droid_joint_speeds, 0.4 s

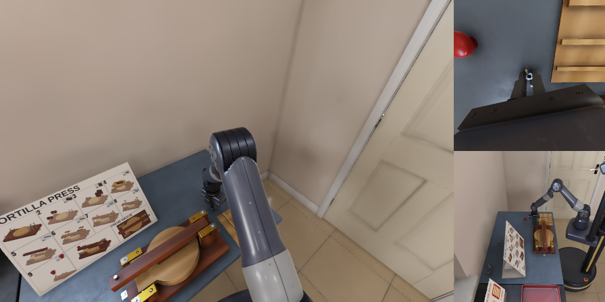R joints -7 56 82 0 41 -121, 543 63 814, 0 0 -100, -78 -63 0, 15. Torso joints 527. Base. Camera 25 132 1566, 76 -20 -61, -25 -97 0

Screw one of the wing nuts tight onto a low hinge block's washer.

[-0.04, -0.34, 0.08, 0.00, 0.26, 0.00, 0.93, 0.000, 0.000, 0.000, 0.000]
